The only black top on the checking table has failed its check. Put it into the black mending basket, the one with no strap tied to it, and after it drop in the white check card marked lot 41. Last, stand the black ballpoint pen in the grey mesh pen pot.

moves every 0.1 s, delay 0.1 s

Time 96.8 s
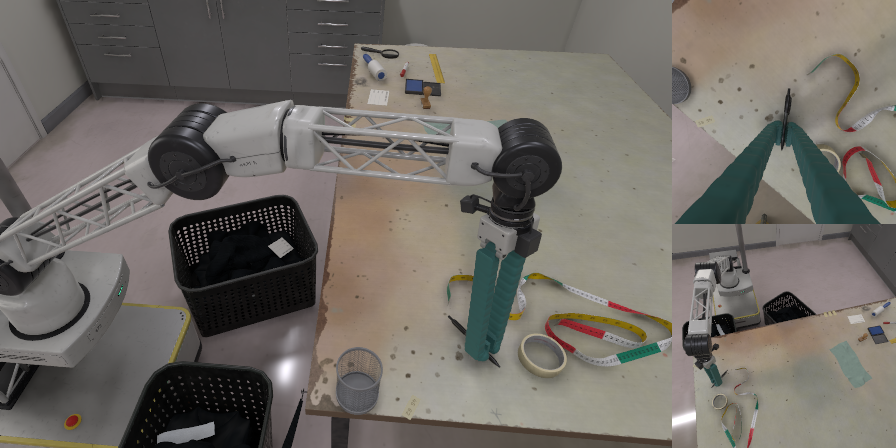C543 R577695368507599488583500555005e444608406

R500497500
hold
hold
hold
R496493498498501498500
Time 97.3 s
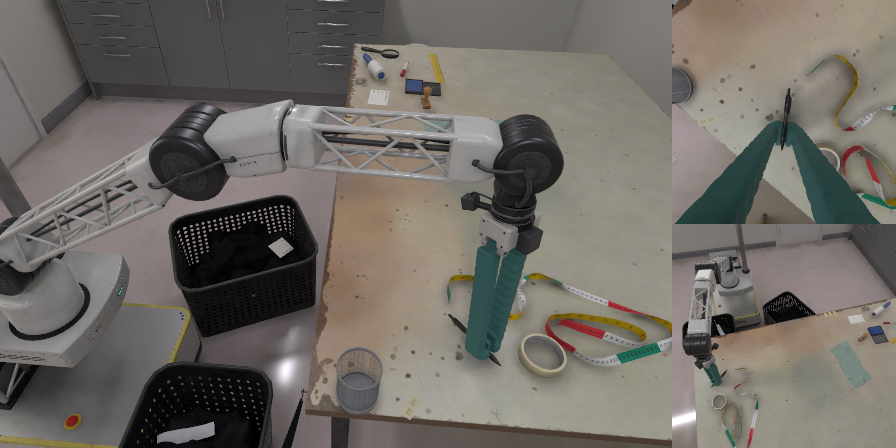C543 R577695368507599488583500555005e445608406

R491486496494501497500
R484476495491501495500
R482476494489502494500
R478469491487502493500
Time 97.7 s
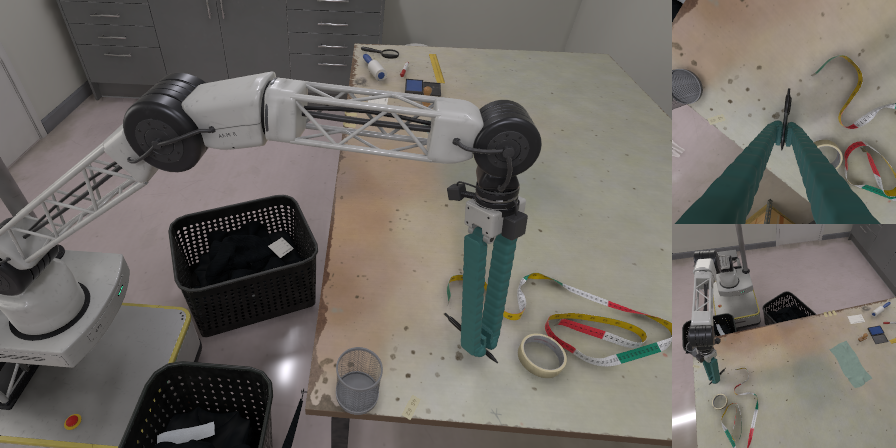C543 R572687366513597477585501553005e432590412

R477468491486502493500
R475467489485503492500
R473468487484503492500
R471469487483503492500
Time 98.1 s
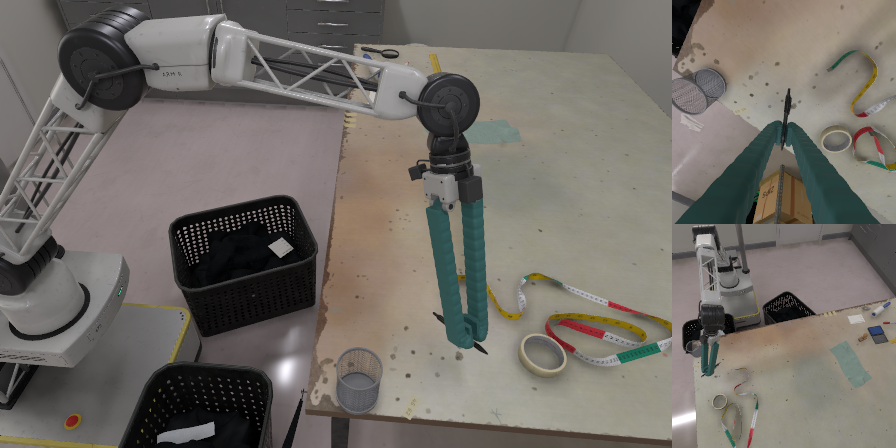C543 R562674361523587457587502550005e411568422

R471470486483504493500
R471472486483504493500
R471475484483503493500
R470476484483503492500
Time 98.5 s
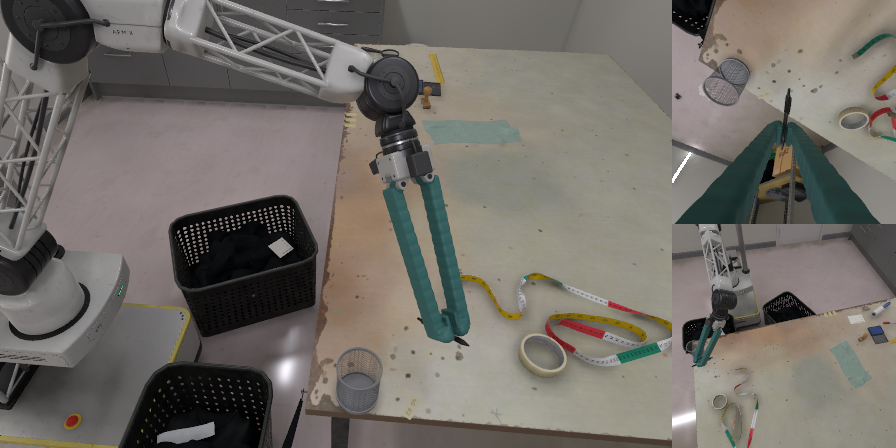C543 R551664356529574439589503546005e397558428

R470478483484504492500
R470482482484504493500
R469484481484504493500
R468486480483504492500
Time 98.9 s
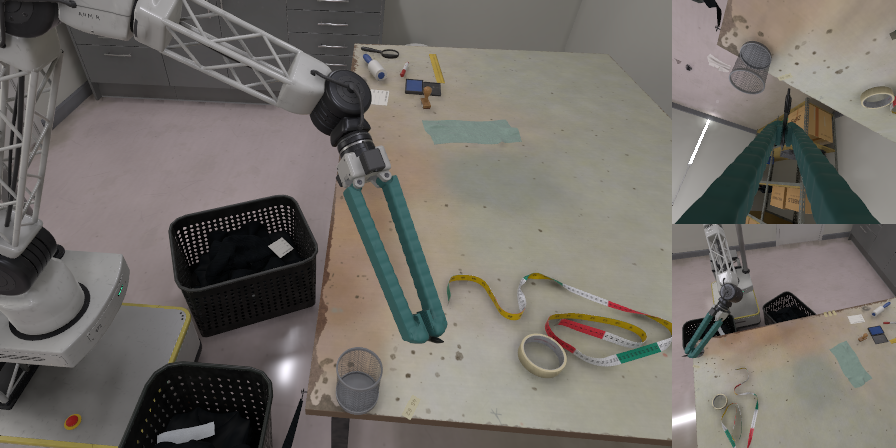C543 R537655348535551421591502542005e382549433

R468489479483504492500
R470492479484504493500
R471494480485504493500
R476497483487504494500
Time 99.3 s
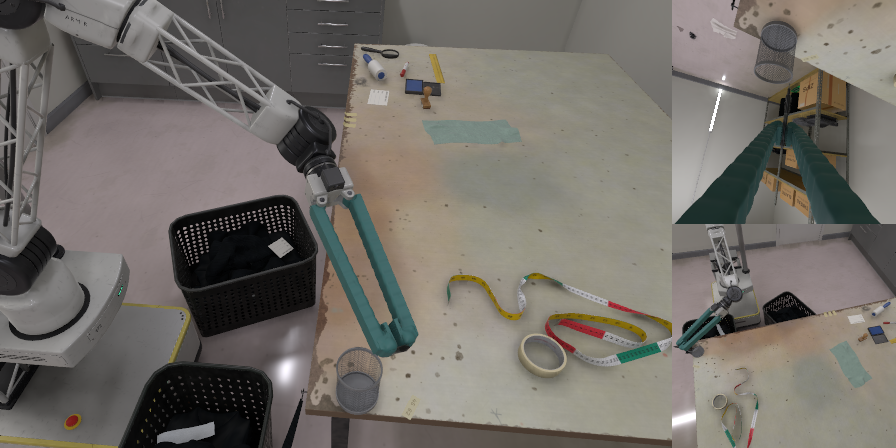C543 R523651339537528411592500538005e380548434

R482498488491503496500
R489499492494503498500
hold
hold
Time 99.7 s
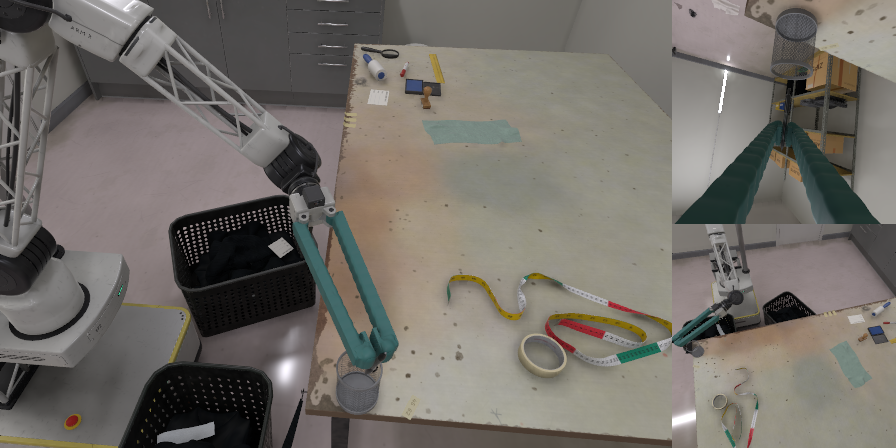C543 R518651336536517408593500536005e382549434

hold
R500500500
R500501500
R499509503
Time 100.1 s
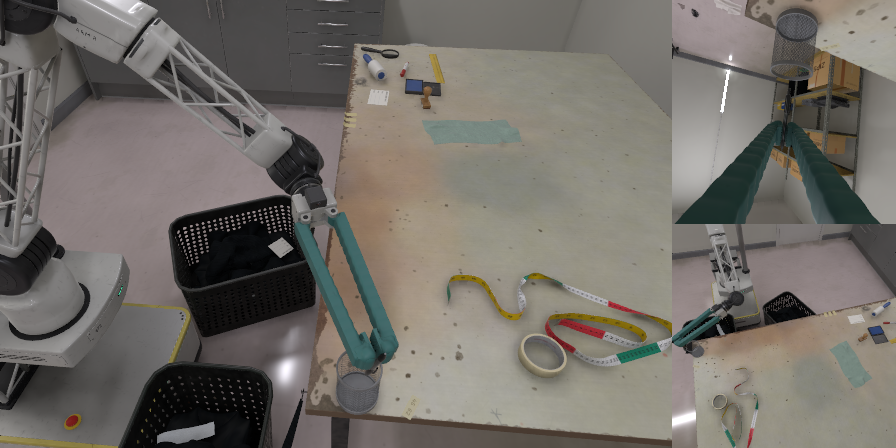C543 R518651336535517408594500535005e383550434

R498519505
R497526508
R496530509
R497530509
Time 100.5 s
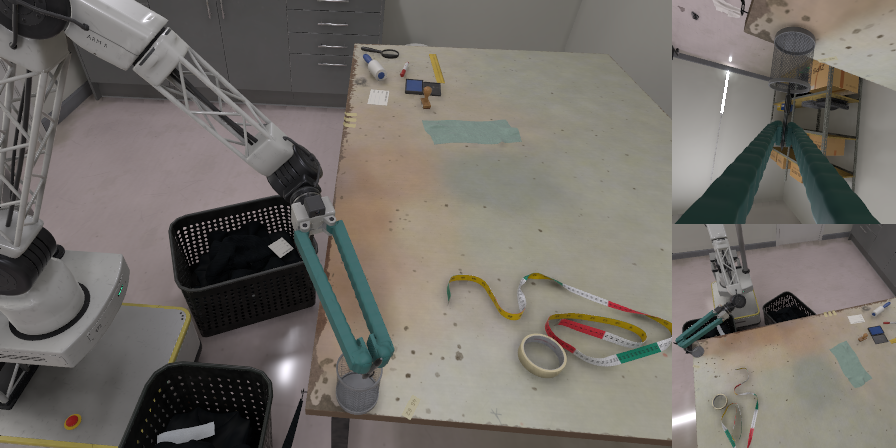C543 R517659338535517408594500535005e387551435

R497530509
R497526508
R498521507
R499513503
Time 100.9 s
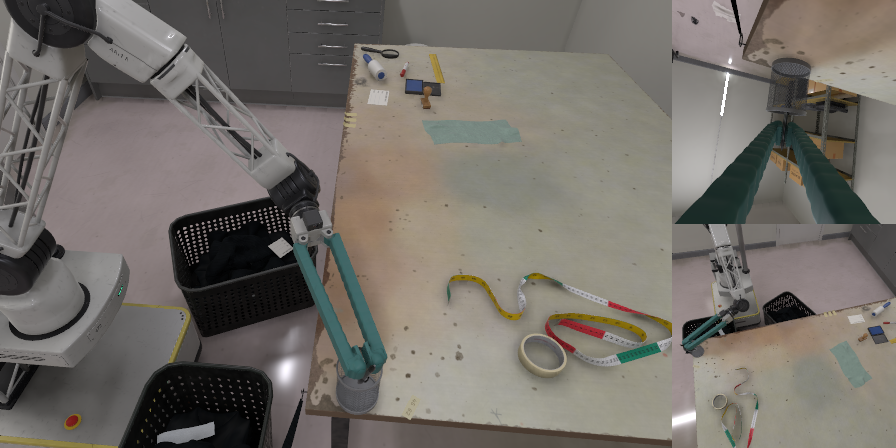C543 R516671342535517408594500535005e395556437

hold
R499499500501500500500
hold
hold
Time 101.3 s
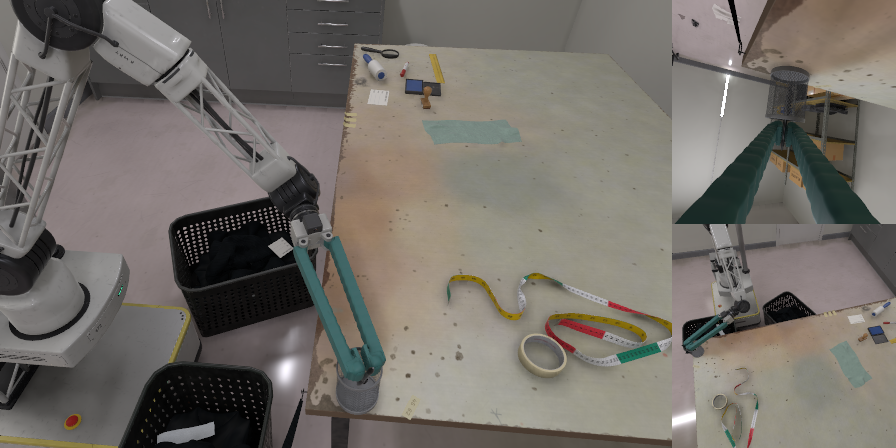C543 R516672343535517408594500535005e395557437

R500500500500500500530
hold
hold
hold
hold
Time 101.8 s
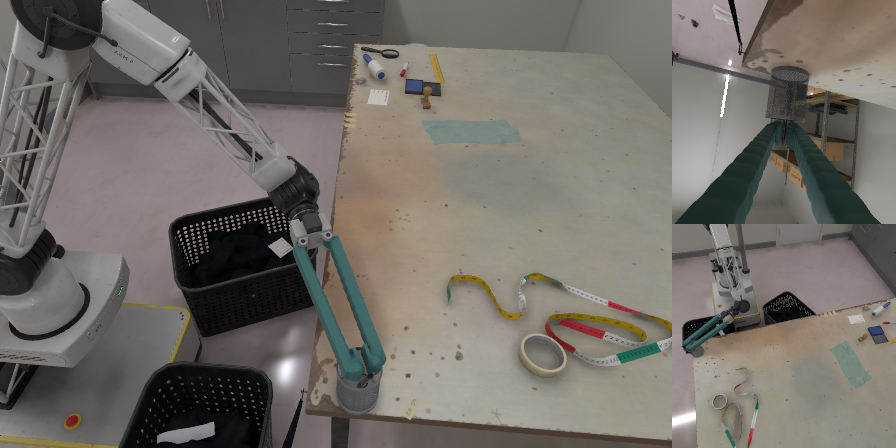C543 R516672343535517408594500535012e395557437

hold
hold
hold
R498498504
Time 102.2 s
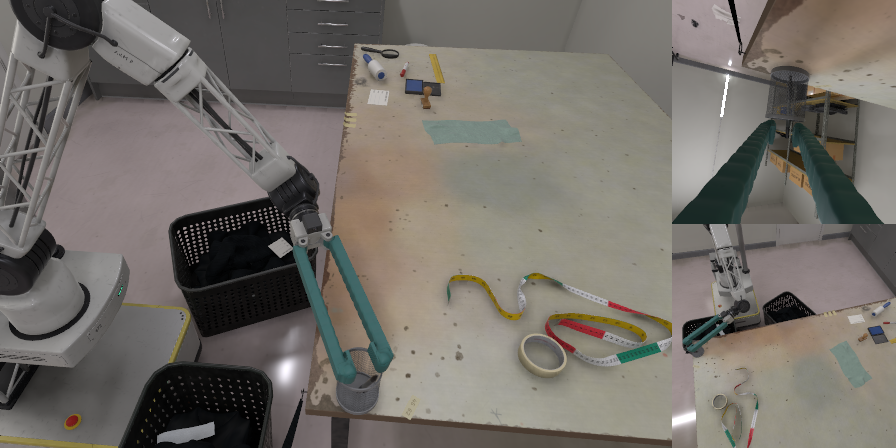C543 R516672343535517408594500535036e395557437

R495493512
R492486522
R489479529
R488471532
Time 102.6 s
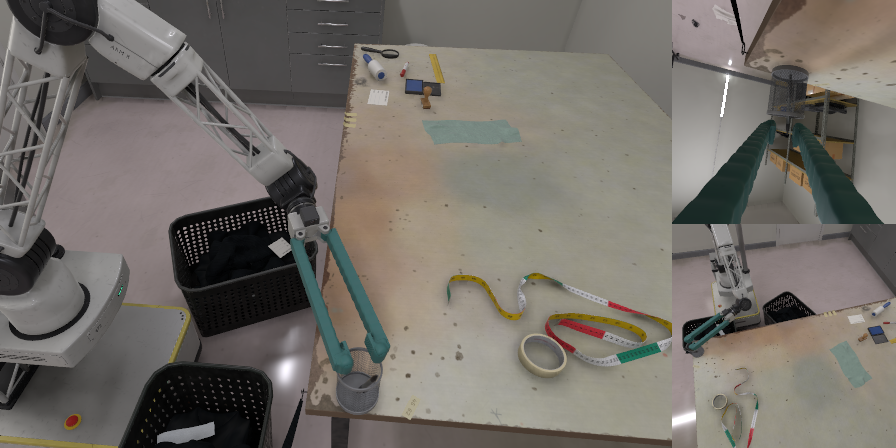C543 R514669349535517408593500536036e390554441

R488464531
R489463529
R490463526
R491468521
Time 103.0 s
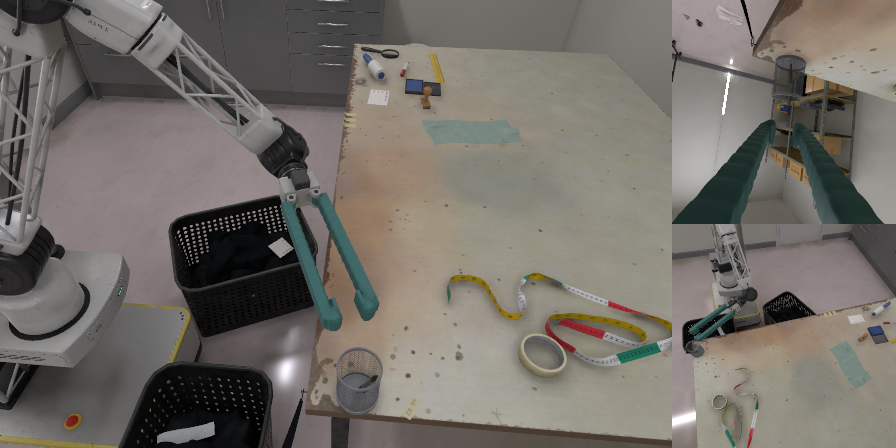C543 R509654362535518408593500536036e377547446

R494476516
R496486509
R499494504
hold
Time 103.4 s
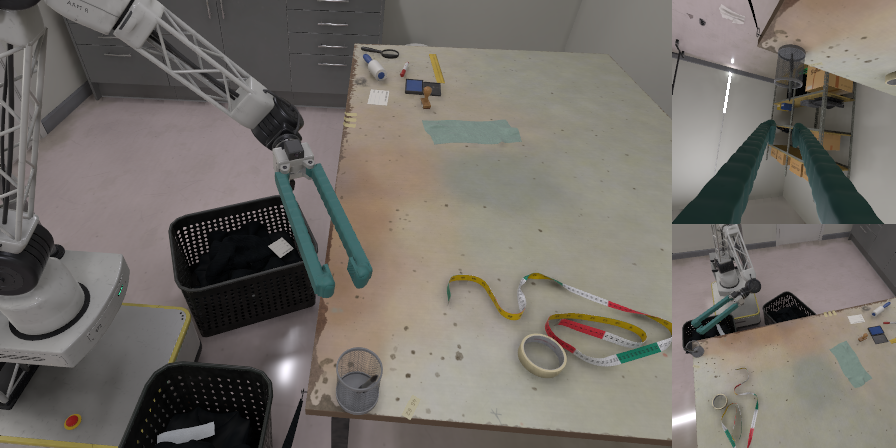C543 R506645368535518408593500536036e372545448

R500500500
hold
hold
hold
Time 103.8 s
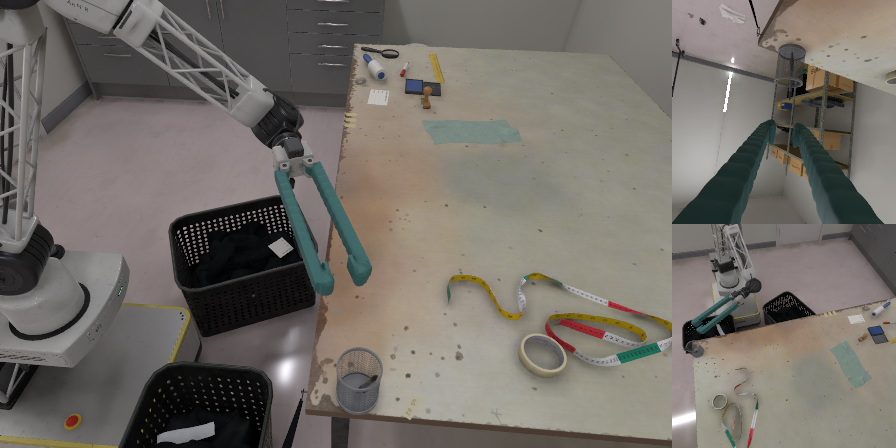C543 R506645368535518408594500535036e372545448

hold
hold
hold
hold
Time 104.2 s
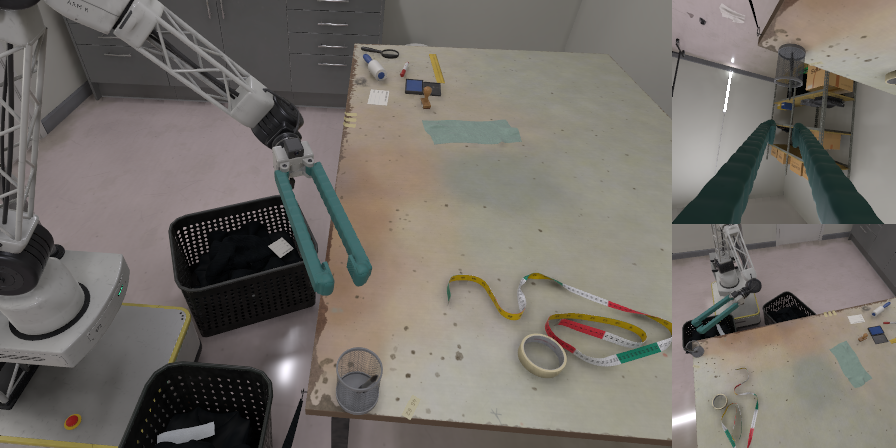C543 R506645368535517408594500535036e372545448

hold
hold
hold
hold
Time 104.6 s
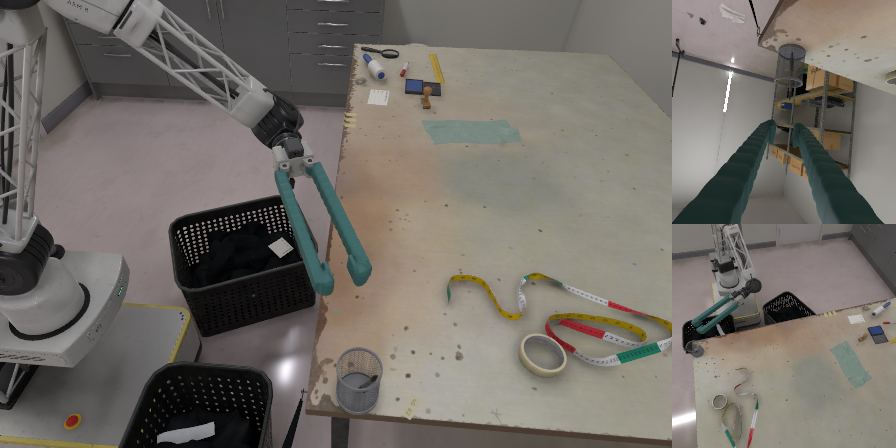C543 R506645368535517408594500535036e372545448

done
